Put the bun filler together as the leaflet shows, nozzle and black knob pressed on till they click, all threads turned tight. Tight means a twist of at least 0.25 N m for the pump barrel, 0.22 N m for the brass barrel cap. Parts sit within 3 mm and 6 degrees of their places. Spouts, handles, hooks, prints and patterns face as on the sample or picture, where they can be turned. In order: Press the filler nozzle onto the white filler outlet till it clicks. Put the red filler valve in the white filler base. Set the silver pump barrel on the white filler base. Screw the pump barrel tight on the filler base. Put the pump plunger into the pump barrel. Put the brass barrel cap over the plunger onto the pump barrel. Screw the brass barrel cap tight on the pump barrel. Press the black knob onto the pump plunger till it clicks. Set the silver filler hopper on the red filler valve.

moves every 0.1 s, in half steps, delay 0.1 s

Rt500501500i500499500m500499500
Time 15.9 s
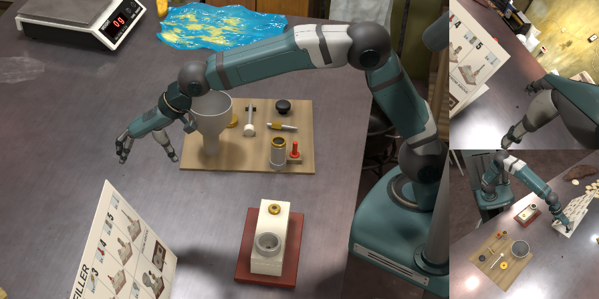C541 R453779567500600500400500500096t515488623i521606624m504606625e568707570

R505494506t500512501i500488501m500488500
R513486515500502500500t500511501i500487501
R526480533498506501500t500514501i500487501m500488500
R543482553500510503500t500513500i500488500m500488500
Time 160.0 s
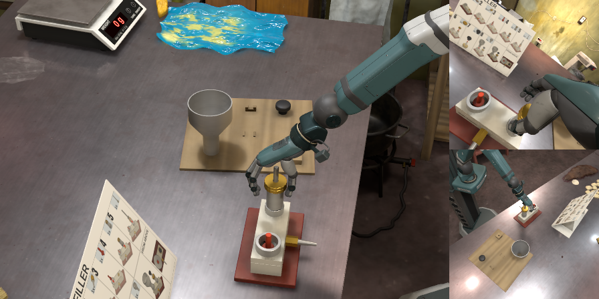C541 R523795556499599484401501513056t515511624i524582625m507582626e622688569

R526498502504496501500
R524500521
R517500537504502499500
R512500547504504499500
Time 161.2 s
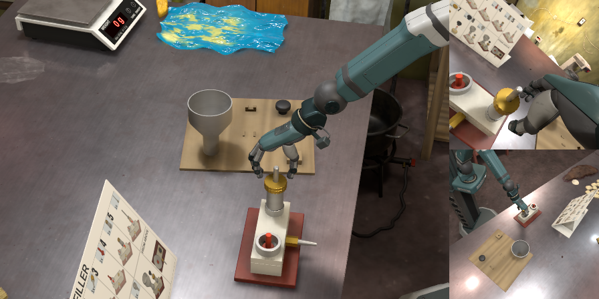C541 R523794571500600493401501512055t515511624i524580625m506582625e622688573

R487500460504486501500
R494500451502488499500i500501500
R497498446500490500500
R497498448501490502500t505507501
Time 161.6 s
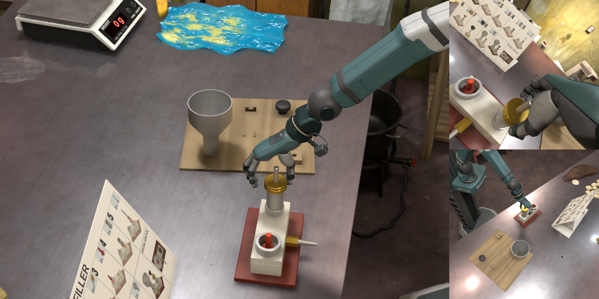C541 R522795563501600495400501503062t511505624i524581625m506582626e620689571

R499498454501490502500t505510501
R511500465500492500500t503509500
R523500475t501503500
R530500494t499499500
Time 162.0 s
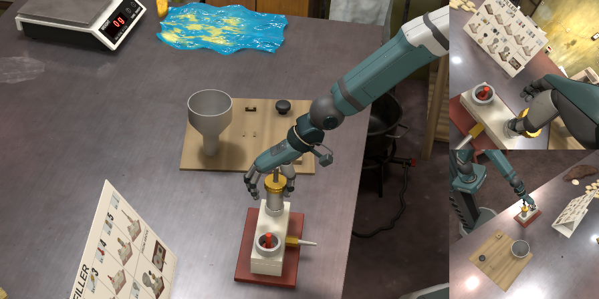C541 R523794555501600496400501497053t517514625i524582625m506582626e621688568

R529500509
R519500525500504500500
R508500537500508500500t499499500
R504500549500510500500
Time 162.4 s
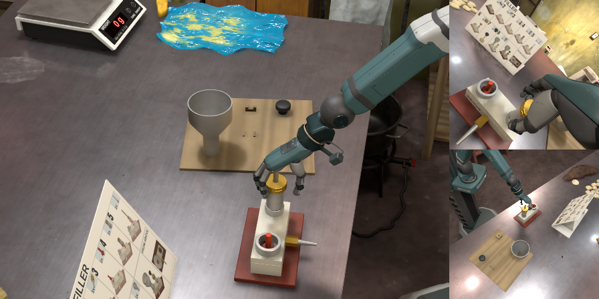C541 R528794557500600496400500499056t516513625i524582625m507585626e624686569

R504502556502510499500
R504502556501510497500m499492499
R500502551501510497500i499494500m500493499
R490500539500508500500i499492500m500497499
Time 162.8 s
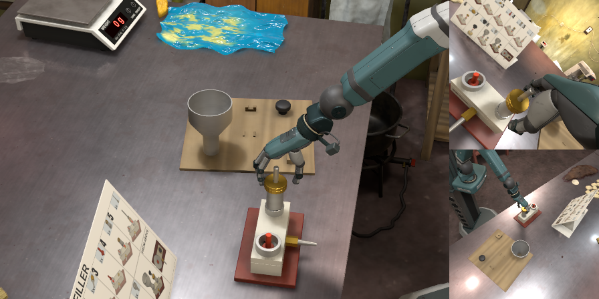C541 R528795569500600496400501506056t515512625i524586625m506581625e625686572

R479500524i499493500m500501500
R471500508i500499500
R471500491502496499500i500501500
R481500475502494499500
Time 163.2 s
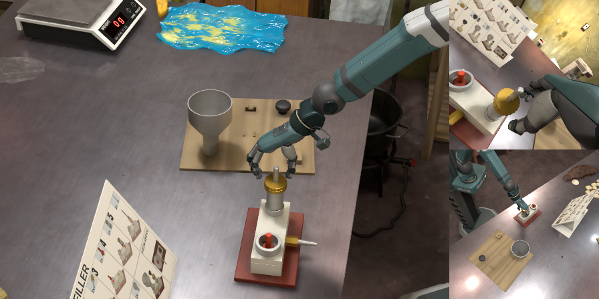C541 R523795571500600496400501508054t515512625i524580625m506581625e622687573

R491500461500492500500
R497500453500490500500
R497498446501488502500
R497498448501490502500t506507500
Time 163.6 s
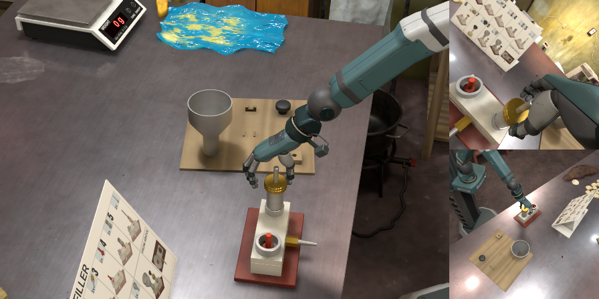C541 R522795563501600497400501501062t511505624i524581625m506582625e620689571

R501498453500492500500t505510500
R514500466500492500500t504509499
R524500477t501503500
R528500495t499499500
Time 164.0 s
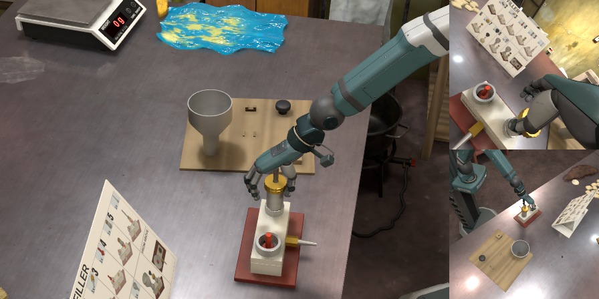C541 R523795555501600497400500494053t517514624i524581625m506582625e621688568

R527500510
R519500525500504500500
R510500537500508500500t499499500
R504500549500510500500
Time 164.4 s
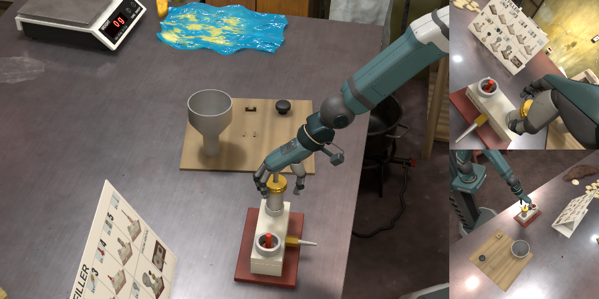C541 R528794557500600497400500496056t516512624i524581625m507585626e624686569

R502502556501510497500
R502502556501510497500m499492499
R500502551500510500500i499494500m500492499
R489500537500508500500i499492500m500497500
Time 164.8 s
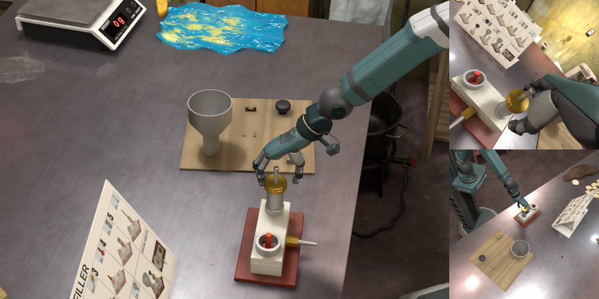C541 R527795568500600498400500503058t515512624i525587625m506582625e625686571

R477500525i499494500m500501500
R471500508502500499500i500499500
R473500490500496500500i500501500
R482500472500494500500
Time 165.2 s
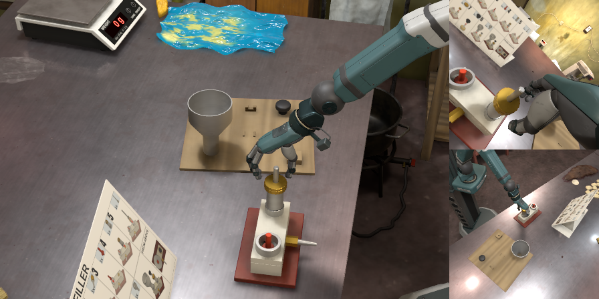C541 R523795571501600498400501505054t515512624i524580625m506582625e622688573

R491500461500492500500
R497500453501490502500
R499500448501488502500
R499498448500490500500t506507500
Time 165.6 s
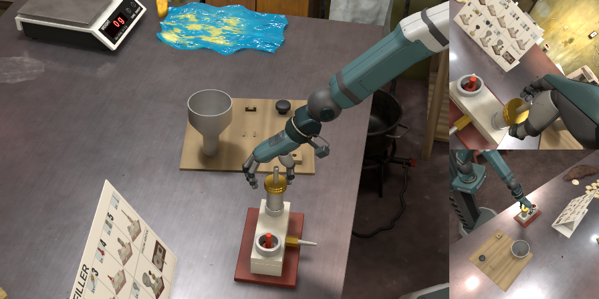C541 R522795563501600498400501499062t511505624i524581625m506582625e620689571

R501498453500490500500t505510500
R514500466500492500500t503509500
R525500479t500503500
R528498495t499499500
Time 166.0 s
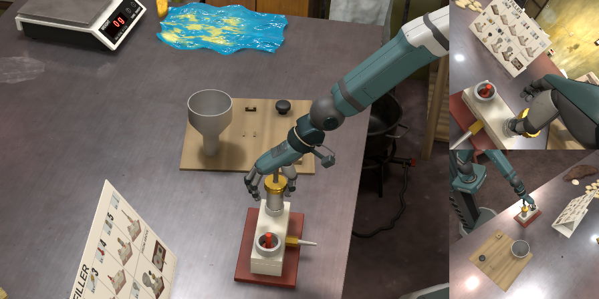C541 R524795554501600499400501492053t517514624i524581625m506582625e622688568

R527500510
R519500525500504500500
R509500539500508500500
R501500548500510500500
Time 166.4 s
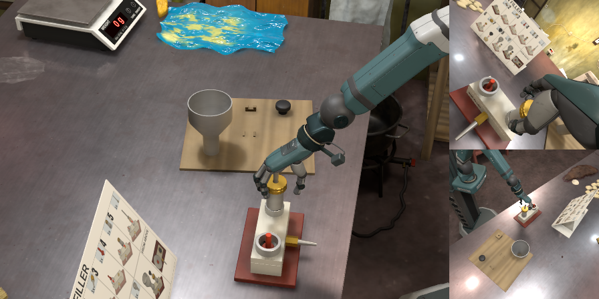C541 R528795557500600499400500494056t516513624i524581625m507585625e624686569

R502502556500510500500m499495500
R500502557502510499500m499492500
R498502551501510497500i499494500m499492499
R488502538i499492500m500497499
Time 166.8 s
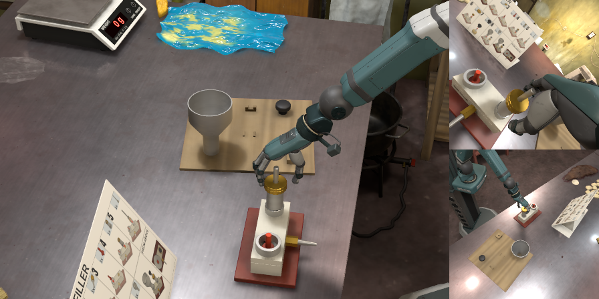C541 R527795568500600499400500501057t516512624i524587625m506582625e625686571

R476500523500504500500i499494500m500501500
R472500505500500500500i500499500
R473500490502496499500i500501500
R480500473504488501500
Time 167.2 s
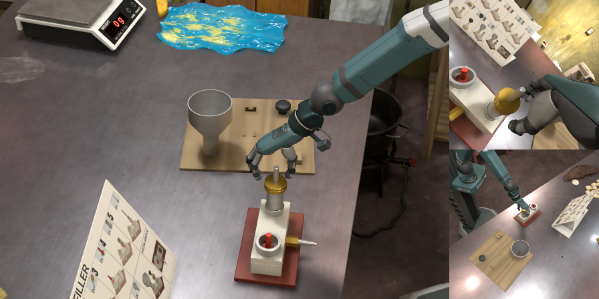C541 R522795570501600500400501502054t516512624i524581625m506582625e621688573

R492500463507484502500
R497500473504488501500
Rt503502501
R497500497t505505501
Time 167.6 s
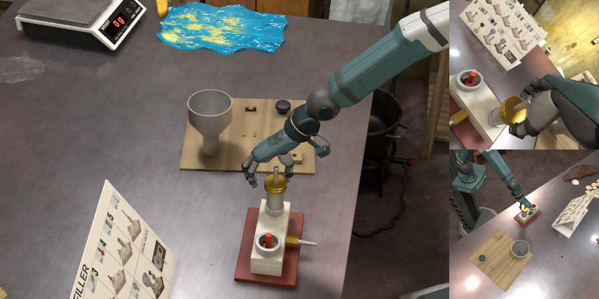C541 R521795566501600503400501494059t511507624i524582625m506582625e620689571

hold
R500500494t506508501
R500500475503492501500t507509500
R502500457507482502500t508510500
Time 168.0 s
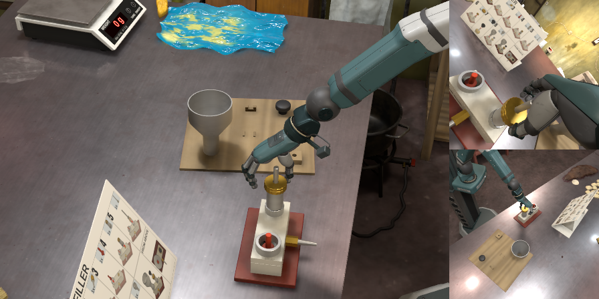C541 R521795565501600503400501493061t512506624i524582625m506582625e620689571

R506500449508478504500t508513500
R509500453507480502500t505514500
R520498466507482502500t501510500
R532498481507484502500t498501500
